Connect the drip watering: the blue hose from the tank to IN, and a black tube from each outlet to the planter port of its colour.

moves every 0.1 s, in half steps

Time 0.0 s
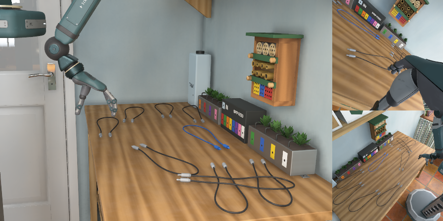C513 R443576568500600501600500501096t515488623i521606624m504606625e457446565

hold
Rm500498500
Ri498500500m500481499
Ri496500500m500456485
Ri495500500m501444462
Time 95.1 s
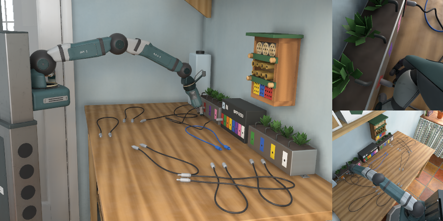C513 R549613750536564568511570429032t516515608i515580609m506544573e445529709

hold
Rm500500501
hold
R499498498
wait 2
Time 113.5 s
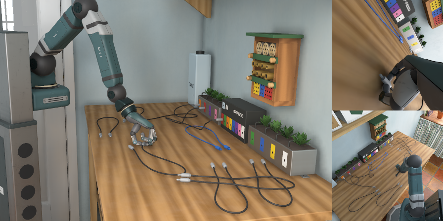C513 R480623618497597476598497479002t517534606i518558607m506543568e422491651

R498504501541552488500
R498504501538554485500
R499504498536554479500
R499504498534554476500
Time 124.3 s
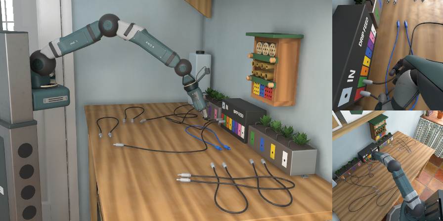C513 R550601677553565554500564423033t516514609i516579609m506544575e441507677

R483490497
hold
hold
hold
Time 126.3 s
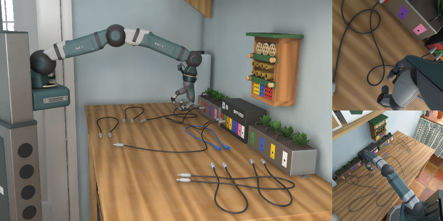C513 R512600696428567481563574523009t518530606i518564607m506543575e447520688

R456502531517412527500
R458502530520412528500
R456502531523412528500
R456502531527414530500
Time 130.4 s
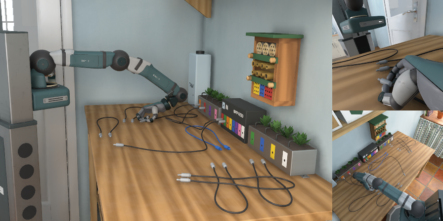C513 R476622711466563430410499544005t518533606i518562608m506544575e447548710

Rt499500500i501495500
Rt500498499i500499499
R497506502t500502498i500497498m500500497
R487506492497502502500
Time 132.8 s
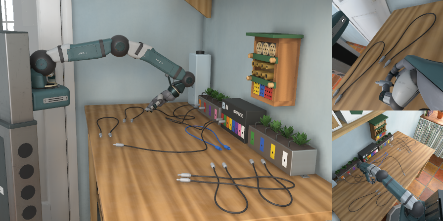C513 R482605698448546428448549570002t518535606i519557608m506545563e448530698

R562484470453574455500t501509496i501490495
R562492470455576458500t501510495i501490494
R561498468458578459500
R558504468462582458500i502489494
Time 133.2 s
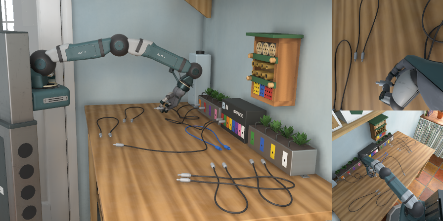C513 R496602692425545451512582556002t517535606i518557608m506545563e449529690

R558506468466584460500t502511495
R558506468470586462500
R558506468475588461500
R558506468478588462500
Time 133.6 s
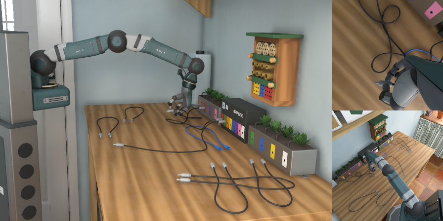C513 R508603686420560489558580514002t517535606i520557609m506545563e448524683

R557506469483590463500
R555506470488590462500
R554506469492590461500
R554506469496592461500
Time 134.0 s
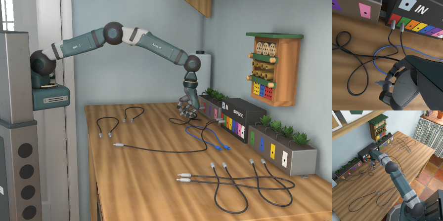C513 R521605681445579528570562463002t517535607i520557609m506545563e445515678

R555508470504592460500
R555510470508590460500
R557510469514588458500
R557510469520586459500
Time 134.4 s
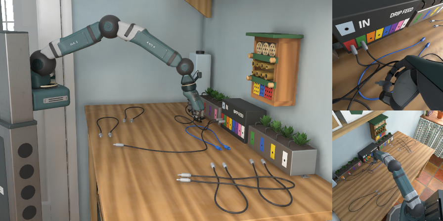C513 R533607677488585551552549430002t517535607i520557609m506545563e442509675

R562512473524582461500
R564518476528572463500
R564522486522552472500
R563524494516532481500
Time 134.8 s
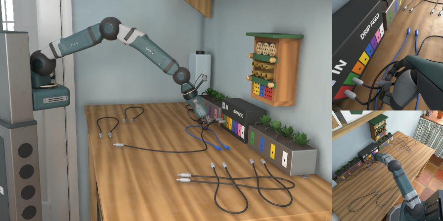C513 R550610672543570556520553418002t517535607i520557609m506545563e444513674

R554524503507514490500
R543524506
R526514506t501510495i500490494
Rt501507497i500493496
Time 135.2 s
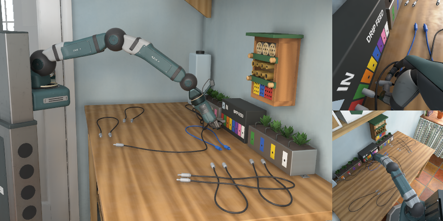C513 R560614673550566556518555419001t517535607i519557609m506545563e448523675

Rt501505498i500494497
R499500498
hold
hold
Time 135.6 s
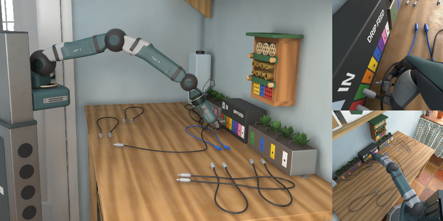C513 R560614673550566556518555419002t517535607i518557609m506545563e448523675

hold
hold
R507496500512520486500
R516492501522538476500
R516494501520530480500
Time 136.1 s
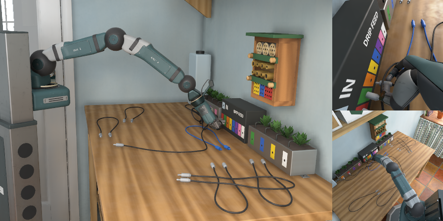C513 R562613673562557554512560421002t517535607i518557609m506545563e447522675

R513498501
R511500502502502499500
R511498502
R510498503
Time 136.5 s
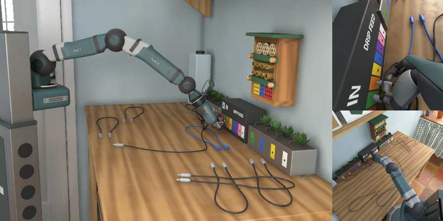C513 R565612673567553552510563423002t517535607i518557609m506545563e448524675

R510498503
R507496503500500500500t501506497i501494496
Rt502507497i502493496
Rt502508496i502492495
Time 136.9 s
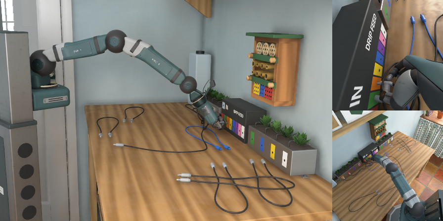C513 R565612673567553552510563423002t517535606i518558609m506545562e448525675

R503498500500500500500t502509496i502490495
Rt502510495i502489494
R500498500t502511494i502489493
R496498501
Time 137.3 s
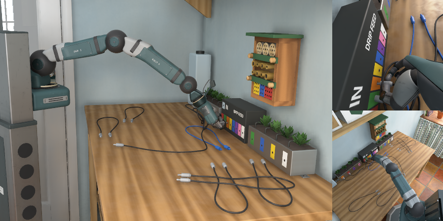C513 R565612673567553552510563423001t517535606i521557609m506546563e448524675

R492498499
R489500498t502510495i499490494
R493500497t502507497i499493496
Rt501505498i499494497
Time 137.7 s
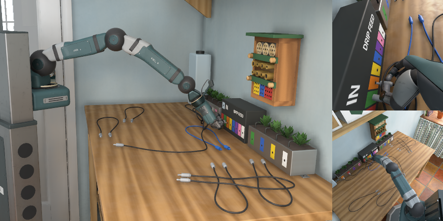C513 R564612673567553552510563423002t517535606i519557609m506546563e448523675

Ri501494496
hold
R498500501501500502500
R502506503506506515500
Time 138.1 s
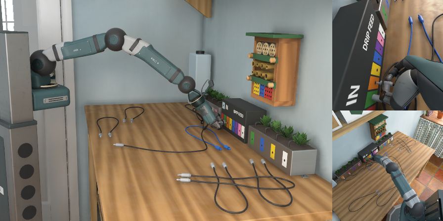C513 R564612673567553552510563423002t517535607i518558609m506546563e448523675

R506512505512512533500
R510516507514516544500
R509512509509512533500
R506504505t502507497i502492496
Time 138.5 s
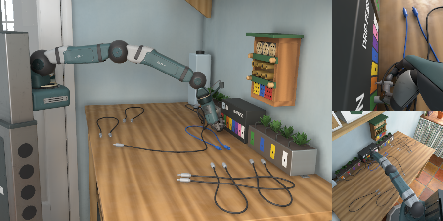C513 R565615674557565551486568428002t516535606i518558609m506546563e451537676

R510496503501504502500t502508496i502491495
R512492499502504496500t502509496
Rt502510495i501489493
R507494500t502511495i501488493
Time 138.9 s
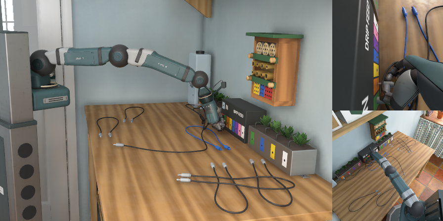C513 R566615674558564550485569429002t516535606i519558609m506545562e452540676

hold
hold
R498498501
R496498501
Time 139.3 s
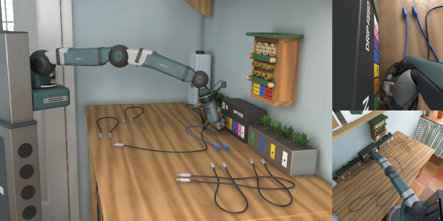C513 R566614674558564550485569429002t516535606i518558609m506545562e451539676

R490498500t502509495i502490493
R489500498t502506497i502493495
R493498497t502505498i502493496
R499500498500500500500
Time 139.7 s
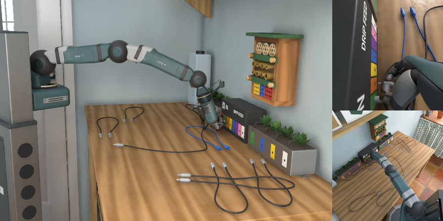C513 R564614674558564550485569429002t517535606i519558609m506546563e451535676

hold
hold
R502500499494494475500
R503500498490488448500
